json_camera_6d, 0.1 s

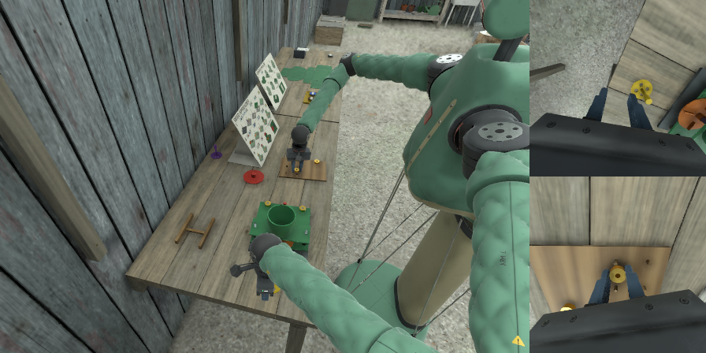R 163 -36 1440, -1 75 66, -99 6 -9, 26. L 3 344 857, -1 75 66, 6 -66 75, 36. Base. Camera 944, 2 -75 -66
{"right": {"position": [0.163, -0.036, 1.440], "rotation": [0.109, 0.654, -0.749, -0.994, 0.063, -0.090], "gripper": 0.026}, "left": {"position": [0.003, 0.344, 0.857], "rotation": [-0.998, -0.048, 0.033, 0.056, -0.661, 0.748], "gripper": 0.036}, "base": [0.000, 0.000, 0.000]}

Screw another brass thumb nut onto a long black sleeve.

{"right": {"position": [0.160, -0.048, 1.418], "rotation": [0.161, 0.650, -0.743, -0.987, 0.098, -0.128], "gripper": 0.000}, "left": {"position": [0.003, 0.344, 0.857], "rotation": [-0.998, -0.048, 0.033, 0.056, -0.662, 0.748], "gripper": 0.036}, "base": [0.000, 0.000, 0.000]}
